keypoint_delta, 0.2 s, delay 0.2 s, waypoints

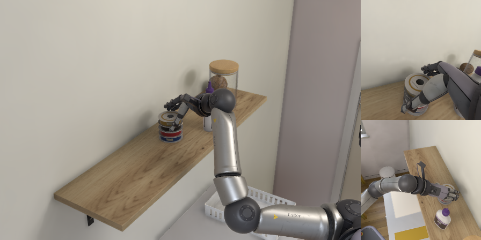R -37 592 1138, -69 72 7, -13 -21 97, 81, tips 11 -13 102, 18 90 104, 3 91 105, -11 93 101. Camera 663, 0 47 88, 100 1 0

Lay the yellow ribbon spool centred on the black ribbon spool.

R513476492499499504500502495t500501501i500499501m500500500r500499501
